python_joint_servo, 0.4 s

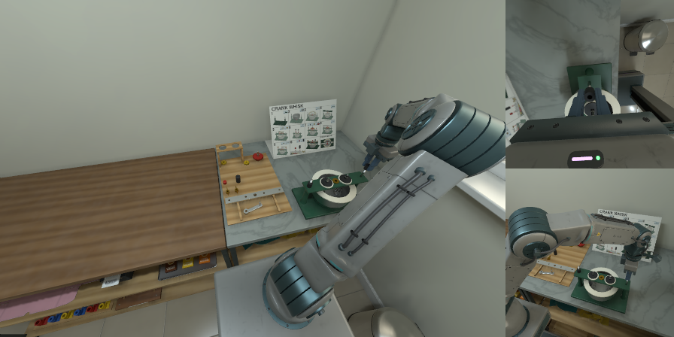R joints 76 32 29 86 -17 65 48, 367 -460 200, 0 0 -100, -100 3 0, 19. Torso joints 534. Base. Head -14 46. Camera 2 130 696, 68 -17 -72, -25 -97 0
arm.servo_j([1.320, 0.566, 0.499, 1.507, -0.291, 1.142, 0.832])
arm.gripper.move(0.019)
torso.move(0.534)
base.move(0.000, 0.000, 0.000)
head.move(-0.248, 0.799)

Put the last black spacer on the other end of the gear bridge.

arm.servo_j([1.316, 0.576, 0.492, 1.520, -0.295, 1.119, 0.835])
arm.gripper.move(0.011)
